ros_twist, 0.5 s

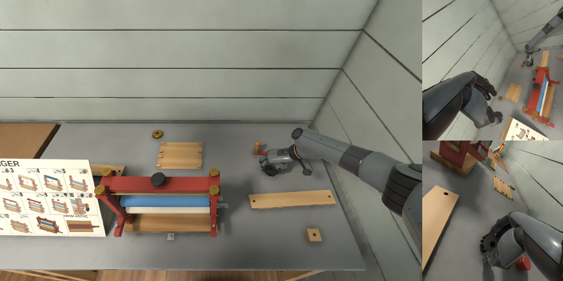R 582 -260 16, 0 0 -100, 35 94 0, 36, tips 17 21 123, 26 72 124, 6 73 124, -13 40 64. L 375 350 609, 1 0 -100, -82 57 -1, 37, tips 17 -20 124, 26 -74 125, 6 -74 125, -13 -40 67. Base. Head 0 50. Camera 126 0 770, 64 0 -77, 0 -100 0

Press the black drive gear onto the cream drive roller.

right_twist: {linear: {x: 0.000, y: 0.000, z: 0.031}, angular: {x: 0.00, y: 0.00, z: 0.00}}
right_gripper: {position: 0.020}
right_thumb: {thumb_x: 0.000, thumb_y: 0.003, thumb_z: 0.000}
right_index: {index_x: -0.002, index_y: -0.005, index_z: 0.000}
right_middle: {middle_x: 0.000, middle_y: -0.006, middle_z: -0.001}
right_ring: {ring_x: 0.000, ring_y: 0.000, ring_z: -0.009}
left_twist: {linear: {x: 0.000, y: 0.000, z: 0.000}, angular: {x: 0.00, y: 0.00, z: 0.00}}
left_gripper: {position: 0.037}
left_thumb: {thumb_x: 0.000, thumb_y: 0.000, thumb_z: 0.000}
left_index: {index_x: 0.000, index_y: 0.000, index_z: 0.000}
left_middle: {middle_x: 0.000, middle_y: 0.000, middle_z: 0.000}
left_ring: {ring_x: 0.000, ring_y: 0.000, ring_z: 0.000}
cmd_vel: {linear: {x: 0.000, y: 0.000}, angular: {z: 0.000}}
head: {pan: 0.00, tilt: 0.00}
